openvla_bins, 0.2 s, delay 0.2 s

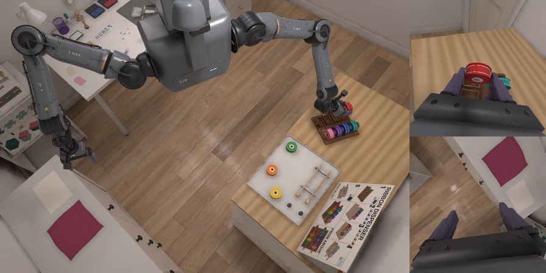R -544 120 1247, 4 57 82, -94 29 -16, 94. L 762 -152 1511, 82 2 57, 29 84 -45, 56. Base. Camera 1472, -9 -43 -90

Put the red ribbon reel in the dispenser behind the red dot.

128 128 128 128 128 128 255 128 128 129 128 128 128 137 128 128 128
